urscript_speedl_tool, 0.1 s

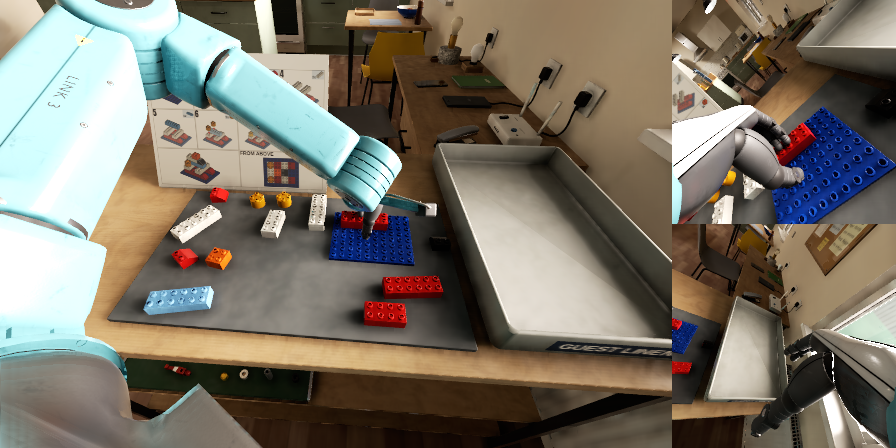R 285 78 133, 0 100 0, 56 0 83, 96, tips 15 -12 123, 21 106 124, 4 106 125. L 60 379 380, 1 100 4, -9 5 -99, 39, tips 15 -19 124, 21 -73 124, 4 -73 123. Base. Camera 428, 0 71 70, 100 0 0

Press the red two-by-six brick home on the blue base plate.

speedl(in_tool([0.000, 0.000, 0.000, 0.00, 0.00, 0.00]), a=5) # right
rq_move(0) # right
set_thumb([0.000, 0.000, 0.000]) # right
set_index([0.000, 0.000, 0.000]) # right
set_middle([0.000, 0.000, 0.000]) # right
speedl(in_tool([0.001, 0.016, 0.002, 0.00, 0.00, 0.00]), a=5) # left
rq_move(143) # left
set_thumb([0.000, 0.000, 0.000]) # left
set_index([0.000, 0.000, 0.000]) # left
set_middle([0.000, 0.000, 0.000]) # left
set_base([0.000, 0.000, 0.00])
